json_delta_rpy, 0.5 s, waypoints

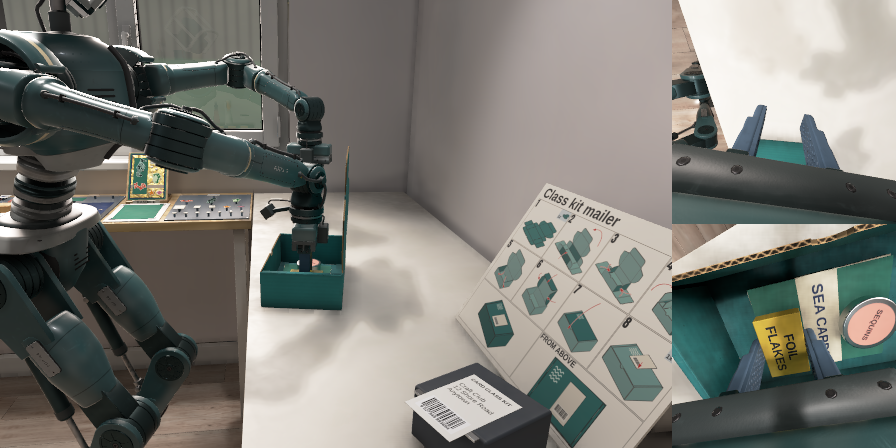R 519 -49 39, 0 -1 -100, 0 100 -1, 44. L 495 266 153, 1 0 -100, 99 -11 1, 40. Base. Camera 618 -1005 441, -4 96 -29, 100 5 2

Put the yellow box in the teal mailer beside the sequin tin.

{"right": {"position": {"x": 0.0, "y": -0.8, "z": -9.9}, "rotation": {"roll": -0.4, "pitch": 0.1, "yaw": 0.0}, "grip": 0.54}, "left": {"position": {"x": -0.1, "y": 0.0, "z": -0.1}}, "base": {"forward": 0.0, "left": -0.2, "turn_left": 0.0}}
